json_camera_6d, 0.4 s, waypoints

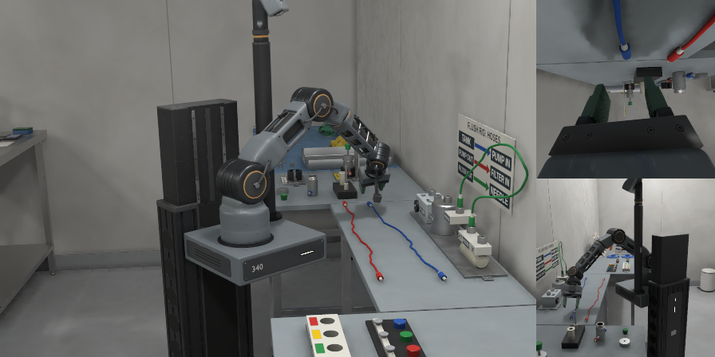R 354 26 2349, 0 51 86, -98 17 -10, 54. Base. Camera 665, -4 -97 -23
{"arm": {"position": [0.354, 0.026, 2.349], "rotation": [0.193, 0.841, -0.505, -0.981, 0.168, -0.096], "gripper": 0.054}, "base": [0.000, 0.000, 0.000]}

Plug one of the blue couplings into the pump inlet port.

{"arm": {"position": [0.360, 0.035, 2.362], "rotation": [0.107, 0.864, -0.492, -0.993, 0.065, -0.102], "gripper": 0.054}, "base": [0.000, 0.000, 0.000]}
